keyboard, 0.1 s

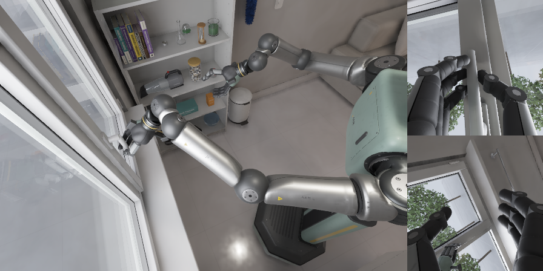R 1 652 728, -82 57 7, 55 82 -14, 73, tips 0 -46 145, 23 44 147, 0 44 147, -23 44 147. L -307 614 369, -69 68 -23, 17 -15 -97, 10, tips 0 11 144, 23 -17 147, 0 -17 148, -23 -2 142. Camera 1955, -4 82 56, 100 5 0

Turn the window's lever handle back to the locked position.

R> x1 L> d1 r1 s1 k1 l1 x10 thumb 0 -3 -4 index 0 -6 5 middle 0 -1 0
